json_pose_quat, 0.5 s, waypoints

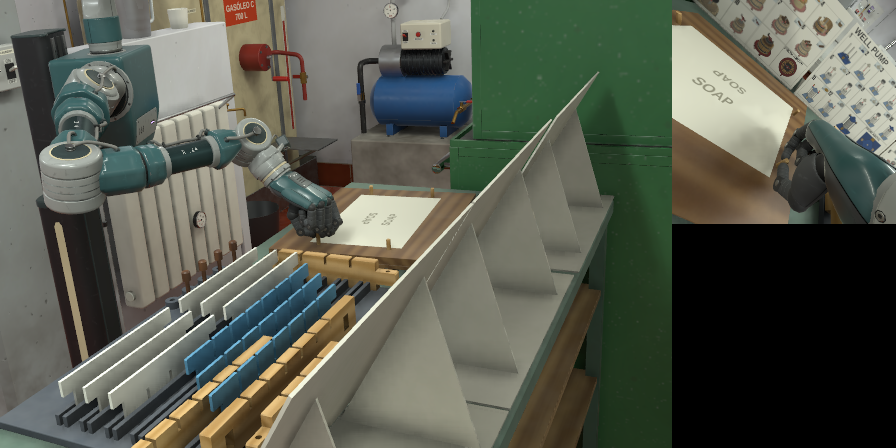R 519 -302 33, 7 -3 -100, 96 -28 7, 0, tips 18 36 106, 19 55 108, 6 45 65, -10 42 58, -22 41 53. Base. Camera 723 -1660 551, -12 93 -34, 99 10 -7
{"arm": {"position": [0.519, -0.302, 0.033], "rotation": [0.034, 0.799, 0.601, 0.017], "gripper": 0.000, "thumb": [0.018, 0.036, 0.106], "index": [0.019, 0.055, 0.108], "middle": [0.006, 0.045, 0.065], "ring": [-0.010, 0.042, 0.058], "little": [-0.022, 0.041, 0.053]}, "base": [0.000, 0.000, 0.000]}

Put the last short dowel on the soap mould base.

{"arm": {"position": [0.519, -0.303, 0.027], "rotation": [0.035, 0.796, 0.604, 0.017], "gripper": 0.001, "thumb": [0.018, 0.038, 0.106], "index": [0.019, 0.050, 0.106], "middle": [0.006, 0.044, 0.065], "ring": [-0.010, 0.041, 0.058], "little": [-0.022, 0.041, 0.052]}}
